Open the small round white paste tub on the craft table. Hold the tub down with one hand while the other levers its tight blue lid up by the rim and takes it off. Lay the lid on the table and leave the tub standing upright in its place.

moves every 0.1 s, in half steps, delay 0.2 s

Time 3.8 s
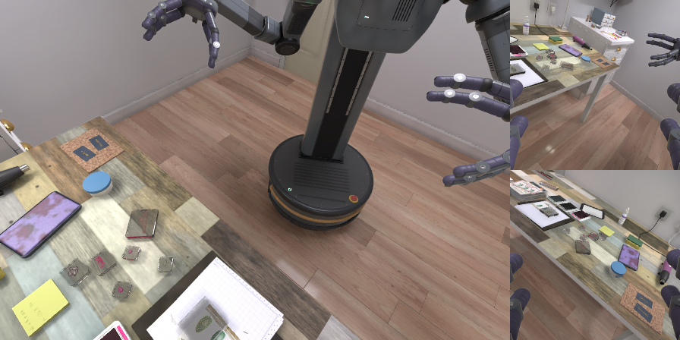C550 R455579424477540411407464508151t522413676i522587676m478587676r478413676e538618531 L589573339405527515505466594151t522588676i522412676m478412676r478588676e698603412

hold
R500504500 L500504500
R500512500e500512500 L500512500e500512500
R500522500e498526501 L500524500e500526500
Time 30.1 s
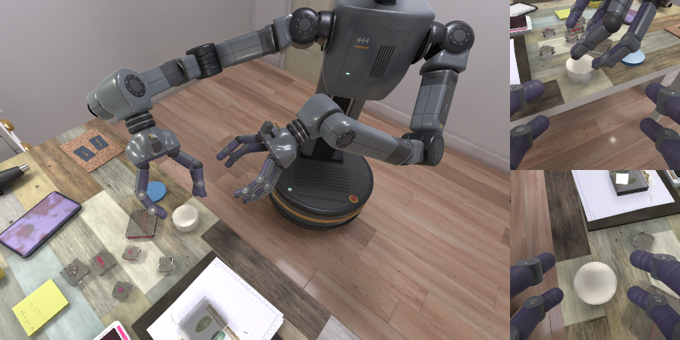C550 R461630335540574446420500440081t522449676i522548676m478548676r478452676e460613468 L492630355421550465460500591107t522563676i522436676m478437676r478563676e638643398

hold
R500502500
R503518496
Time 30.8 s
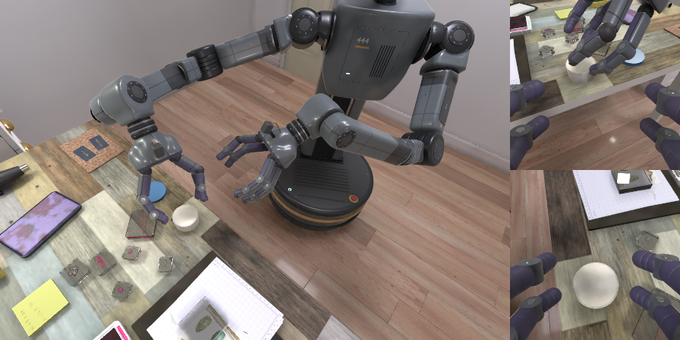C550 R462634334541574446420500440081t522450676i522550676m478550676r478451676e461615468 L492630355421550465460500591107t522563676i522436676m478437676r478563676e638643398

R511518490t500505500i500495500m500495500r500505500
R503508494t500512500i500488500m500488500r500512500
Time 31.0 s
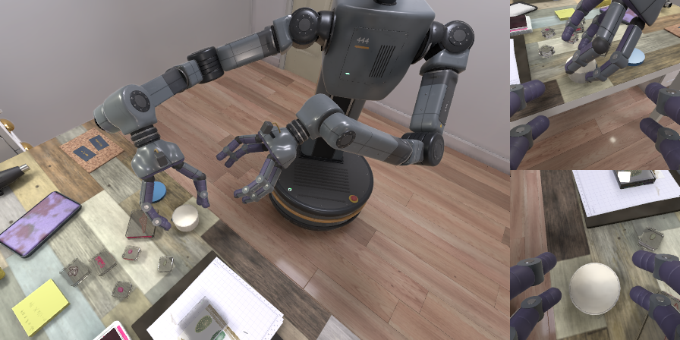C550 R463639332541574447420500440081t522450676i522550676m478550676r478451676e462617467 L492630355421550465460500591107t522563676i522436676m478437676r478563676e638643398

Rt500512500i500488500m500488500r500512500
R500500500t500512500i500488500m500488500r500512500
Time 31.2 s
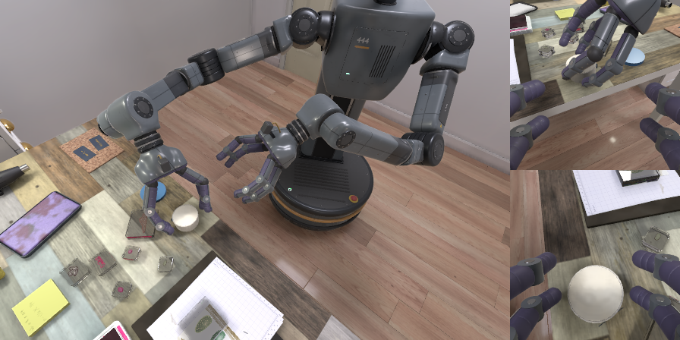C550 R464641331541574447420500440076t522452676i522548676m478548676r478453676e462618466 L492630355421550465460500591107t522563676i522436676m478437676r478563676e638643398

R503502501t500502499i500496499m500496499r500504499
Rt500504499i500493499m500491499r500509498
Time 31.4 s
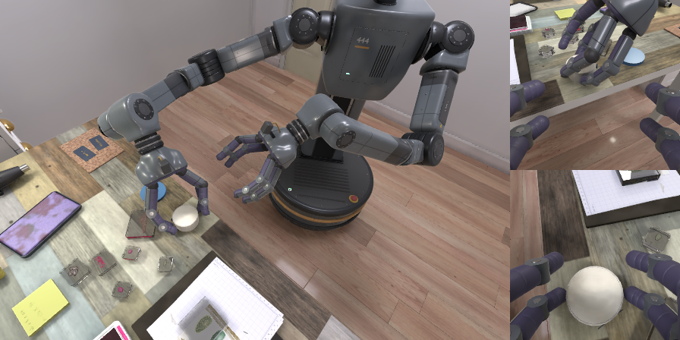C550 R464641331541574446420500440059t522461676i522539676m478540676r478460676e462618466 L492630355421550465460500591107t522563676i522436676m478437676r478563676e638643398

Rt500507498i500488497m500484497r500516496
Rt500509498i500486497m500482496r500518496
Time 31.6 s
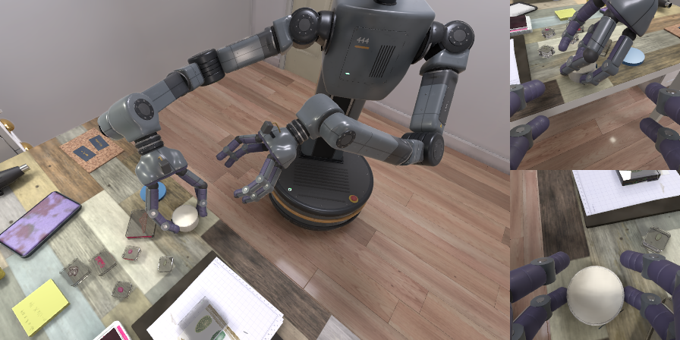C550 R464641331541574446420500440052t522465676i522536676m478539676r478461676e462618466 L492630355421550465460500591107t522563676i522436676m478437676r478563676e638643398

R500500500
Ri500496499
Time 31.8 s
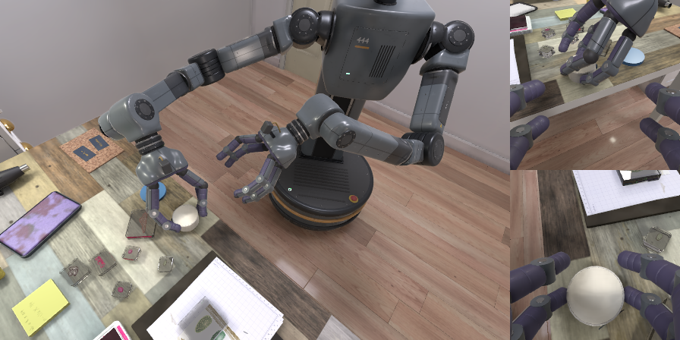C550 R464641331540574446420500440046t522467675i522532675m478538676r478462676e462618466 L492630355421550465460500591107t522563676i522436676m478437676r478563676e638643398

Rt500499500i500501500m500485497r500516497
Rt500494503i500511504m500495501r500506501
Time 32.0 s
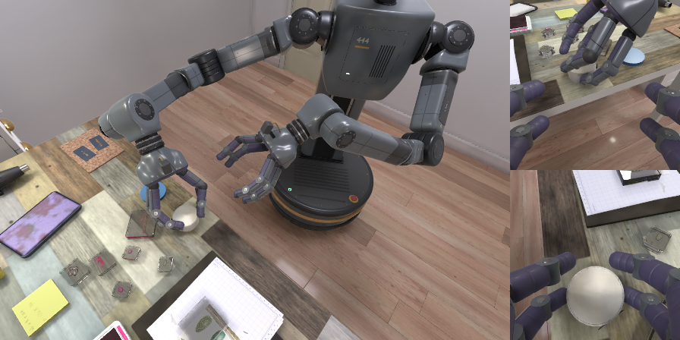C550 R464641331540574446420500440032t522472674i522523673m478538675r478462676e462618466 L492630355421550465460500591107t522563676i522436676m478437676r478563676e638643398

R501498502m500494501
Rt500496502m500492501r500508500
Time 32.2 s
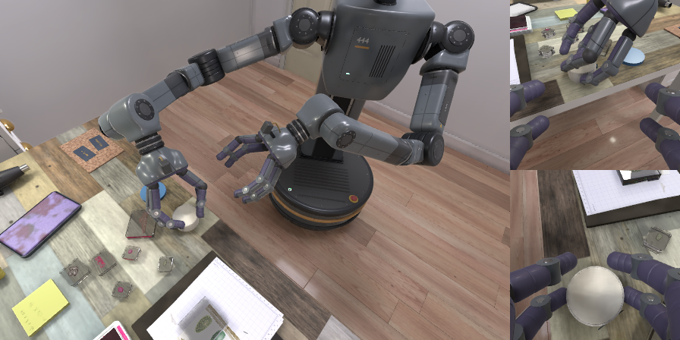C550 R464641331541574446420500440032t522472674i522523673m478538675r478462676e462618466 L492630355421550465460500591107t522563676i522436676m478437676r478563676e638643398

Rm500491499r500509499
Rm500490499r500510499
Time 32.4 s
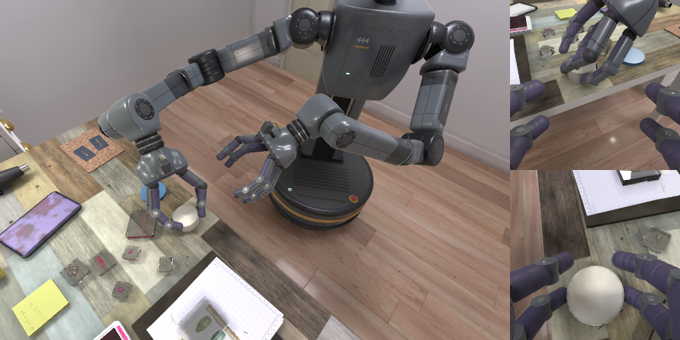C550 R464641331540574446420500440044t522468676i522530676m478539677r478461677e462618466 L492630355421550465460500591107t522563676i522436676m478437676r478563676e638643398

Rm500489498r500511498
Rm500488498r500512498
R502500499m500487498
R502494499m500486497r500513497
R500484500m500485497r500514497
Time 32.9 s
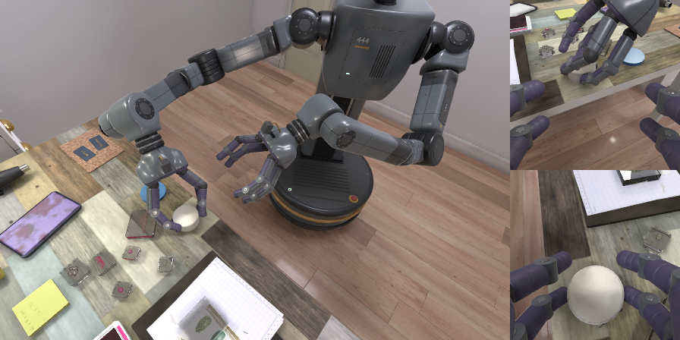C550 R464641331540574446420500440047t522467676i522533676m478539677r478462677e462618466 L492630355421550465460500591107t522563676i522436676m478437676r478563676e638643398

R498470501500504500500m500484496r500515496
R496460502501508502500r500516496
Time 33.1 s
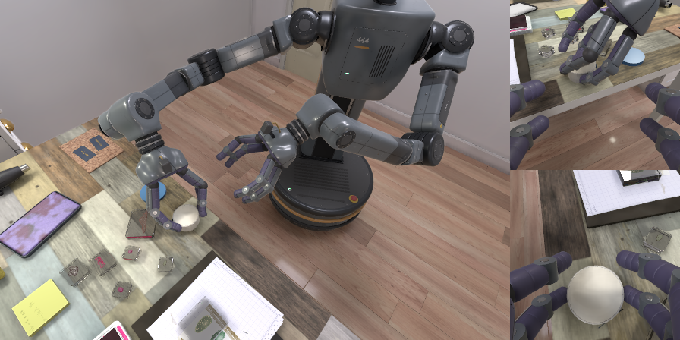C550 R464640331541574447420500440047t522467676i522533676m478538677r478462677e462617466 L492630355421550465460500591107t522563676i522436676m478437676r478563676e638643398

R483458507501514502500m500483496r500517496
R463460515500522500500m500482496r500518496
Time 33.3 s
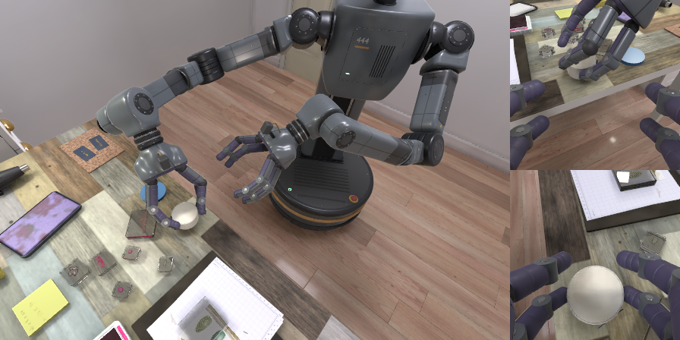C550 R464637331539574446419500442047t522467676i522533676m478538677r478462677e462617466 L492630355421550465460500591107t522563676i522436676m478437676r478563676e638643398

R444472522499528498500m500482495r500519495
R429488528500532500500m500481495
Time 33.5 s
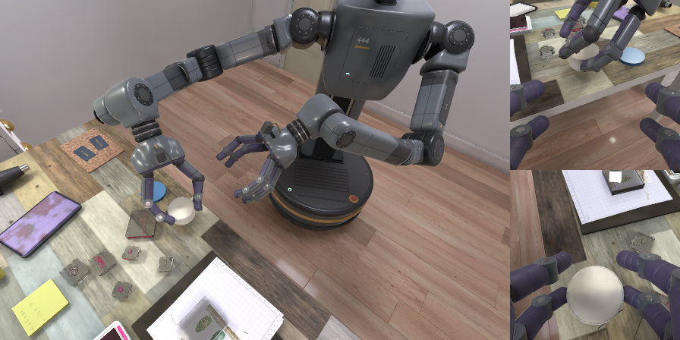C550 R461632332535575444415500447047t522467676i522533676m478538677r478462677e461615467 L492630355421550465460500591107t522563676i522436676m478437676r478563676e638643398

R424498528500532500500m500480495r500520495
R424500528500532500500m500479495r500521495
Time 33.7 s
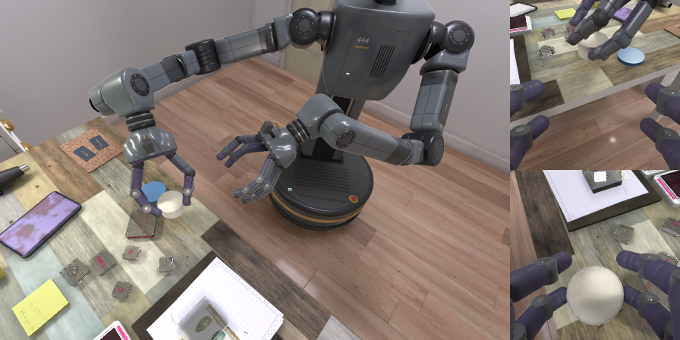C550 R454630334529574440410500457047t522467676i522533676m478538677r478462677e459611472 L492630355421550465460500592107t522563676i522436676m478437676r478563676e638643398

R434500525500530500500m500478494r500522494
R452498521500522500500r500523494
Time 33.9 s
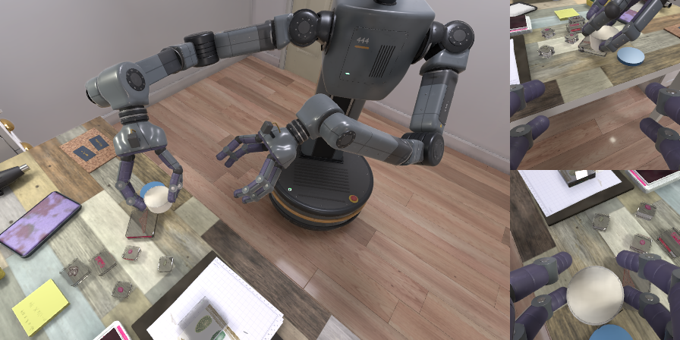C550 R445630337521574437405500469047t522467676i522533676m478538676r478462677e458607478 L492630355421550465460500592107t522563676i522436676m478437676r478563676e638643398

R463498515501516502500m500477494
R465498511501516502500m500476494r500524494
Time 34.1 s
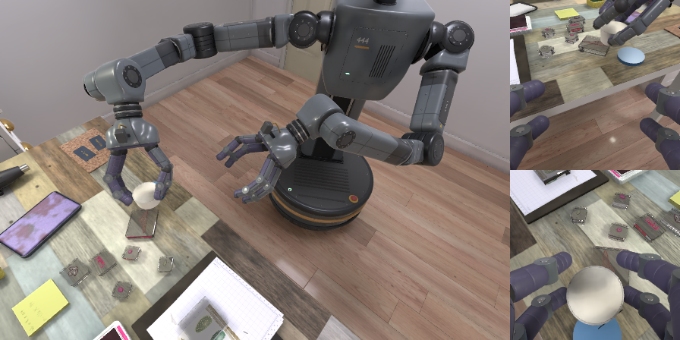C550 R438630340515574435402501479047t522467676i522533676m478538676r478462676e457602483 L492630355421550465460500592107t522563676i522436676m478437676r478563676e639643398

R460498514500518500500r500525493e501500515
R444498522500524500500m500475493r500526493e504532512
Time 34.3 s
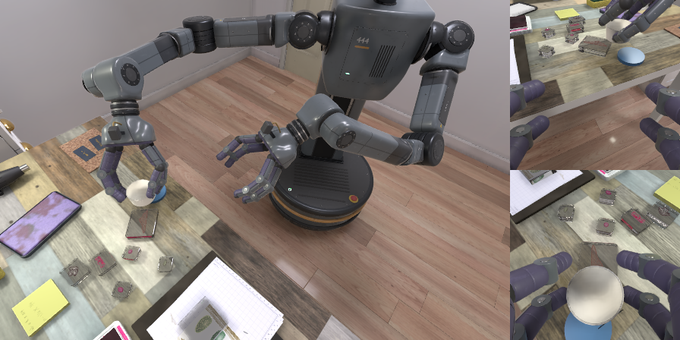C550 R434630341510575434401500485047t522467676i522533676m478538676r478462676e456598485 L492630355421550465460500591107t522563676i522436676m478437676r478563676e639643398

R429504528500530500500m500474493
R424500528501534502500r500527492
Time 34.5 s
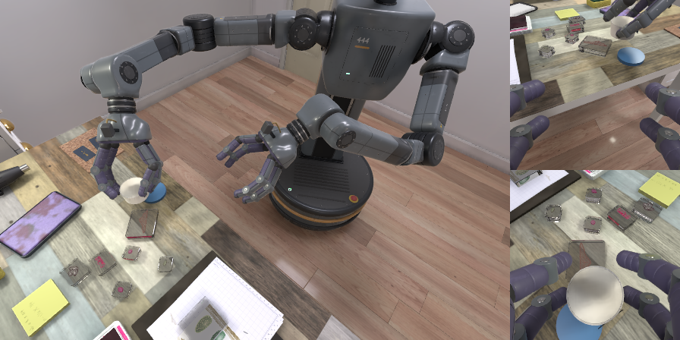C550 R429630343506574434400500492047t522467676i522533676m478538676r478462676e456597487 L492630355421550465460500591107t522563676i522436676m478437676r478563676e638643398

R424498528501534502500m500473493r500528492
R428496526501532502500m500472492r500529492
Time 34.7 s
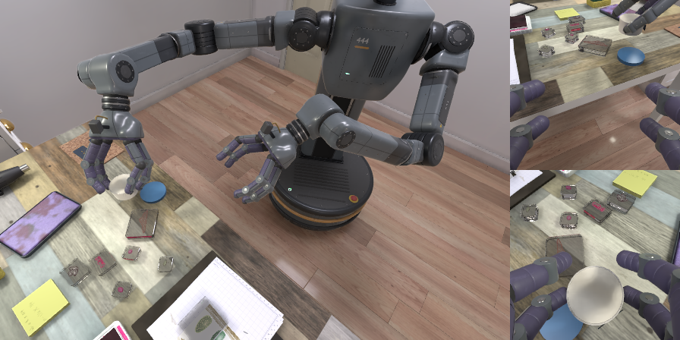C550 R420630346498574433400501504047t522467676i522533676m478538676r478462676e457601488 L492630355421550465460500592107t522563676i522436676m478437676r478563676e638643398

R433502524501530502500r500529491
R442506519500528500500m500471492r500530491
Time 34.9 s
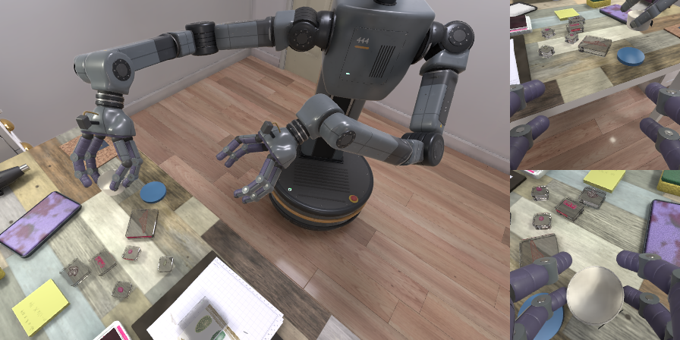C550 R411630349489574434401500517047t522467676i522533676m478538676r478462676e457603489 L492630355421550465460500592107t522563676i522436676m478437676r478563676e638643398

R452516516500524500500m500470491r500531491
R468528512501518502500m500469491r500531491
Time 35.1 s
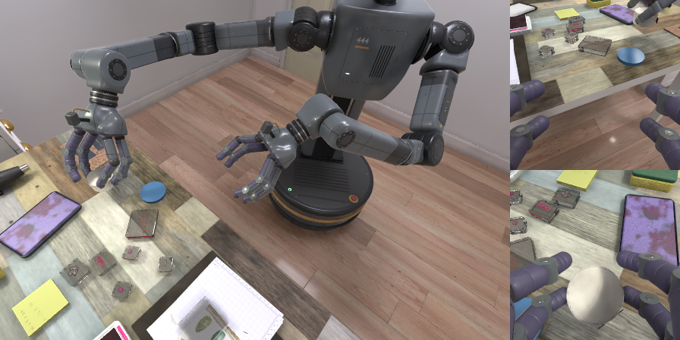C550 R404631352482575436404500528047t522467676i522533676m478538676r478462676e457603490 L492630355421550465460500592107t522563676i522436676m478437676r478563676e638643398

R481536507501512502500r500532490
R493536504m500468490r500533490
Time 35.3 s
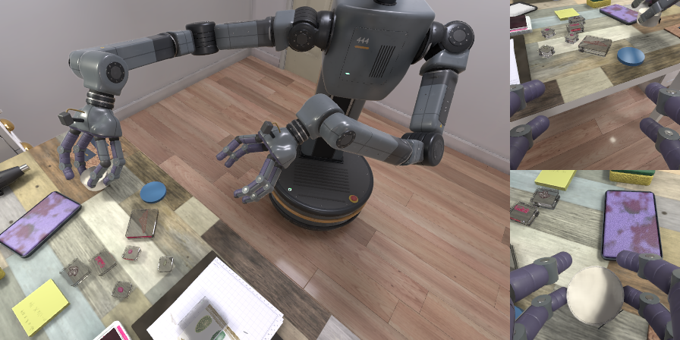C550 R398634354476575438407500537047t522467676i522533676m478538676r478462676e457604490 L492630355421550465460500591107t522563676i522436676m478437676r478563676e638643398

R500530500500502500500t500494500i500507500m500474492r500527491
R502522499t500485500i500515500m500483494r500518494
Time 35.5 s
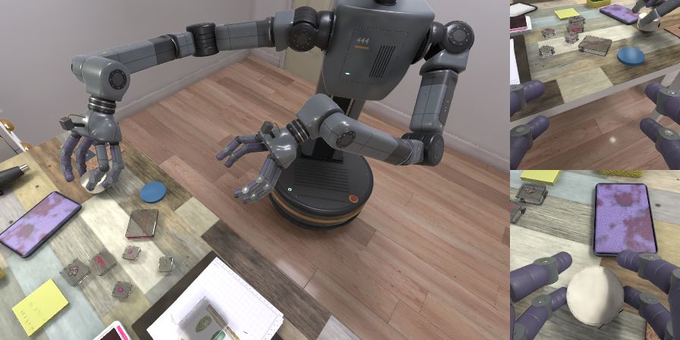C550 R397637354474575439408500539047t522467676i522533676m478538676r478462676e457604490 L492630355421550465460500591107t522563676i522436676m478437676r478563676e638643398

R502512499t500478500i500522500m500493497r500508497
R501506502t500482500i500519500m500498498r500503498
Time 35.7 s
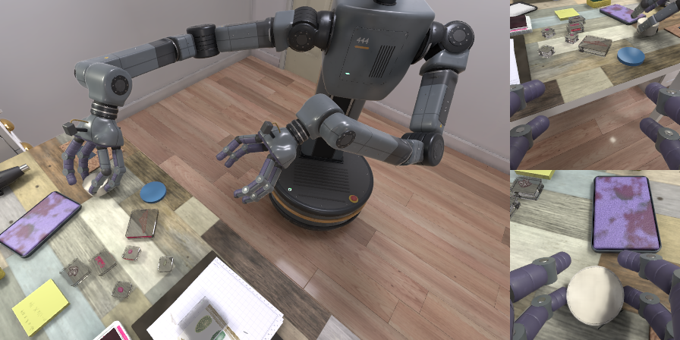C550 R397640354474575439408500540053t522463676i522536676m478538676r478462676e458606490 L492630355421550465460500591107t522563676i522436676m478437676r478563676e638643398

Rm500501499r500499499
Ri500505499m500504499r500496499
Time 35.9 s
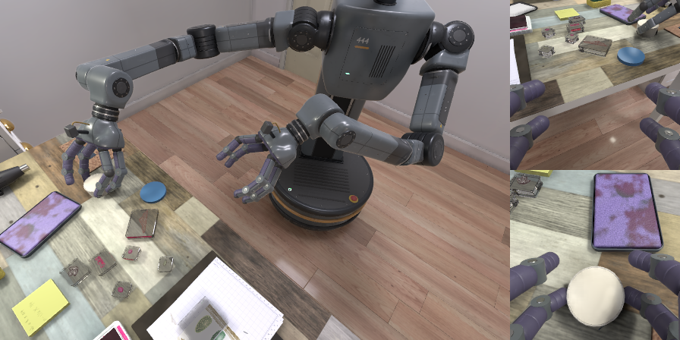C550 R397641354474575439408500540082t522449676i522550677m478539675r478462675e458606490 L492630355421550465460500591107t522563676i522436676m478437676r478563676e638643398

R502500499m500507500r500492500
Rm500510501r500489501
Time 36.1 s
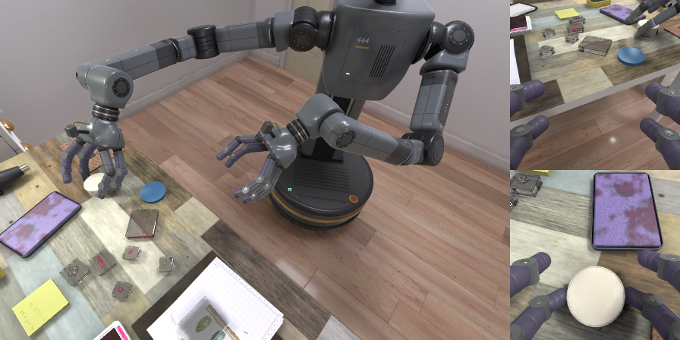C550 R397642354474575439408500539094t522443676i522557676m478540675r478461675e458607491 L492630355421550465460500591107t522563676i522436676m478437676r478563676e638643398

Rm500513502r500486502
R502496499m500511501r500488501
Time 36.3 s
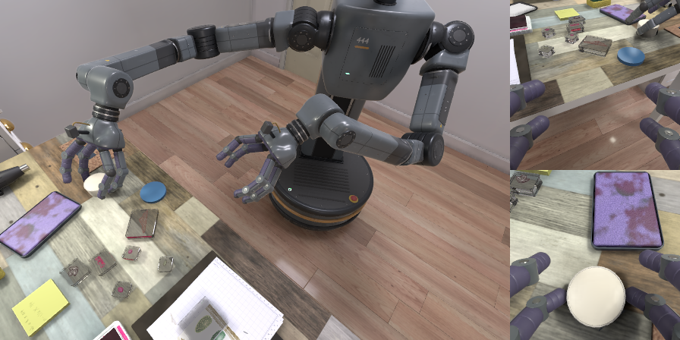C550 R397642354474575439408500539095t522443676i522557676m478546675r478454675e458607491 L492630355421550465460500591107t522563676i522436676m478437676r478563676e638643398

Rm500508500
Rm500504500
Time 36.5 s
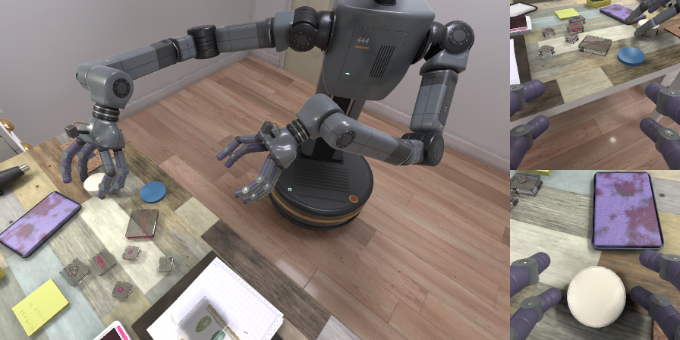C550 R397642354474575439408500539096t522443676i522557676m478552676r478448676e458607491 L492630355421550465460500591107t522563676i522436676m478437676r478563676e638643398

hold
hold
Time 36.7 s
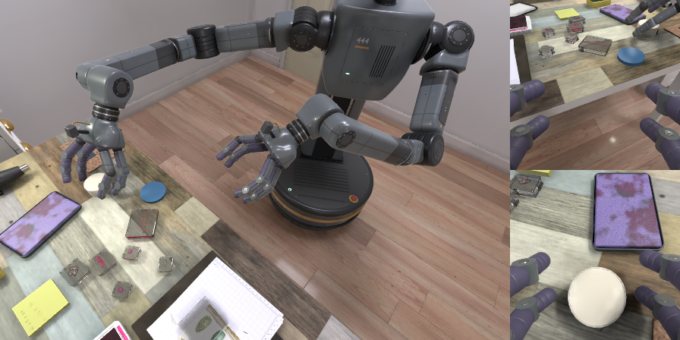C550 R397641354474575439408500539096t522443676i522557676m478556676r478443676e458606490 L492630355421550465460500591107t522563676i522436676m478437676r478563676e638643398

R501484502t500496500i500504500m500504500r500495500
R502466504
R506448511498500501500
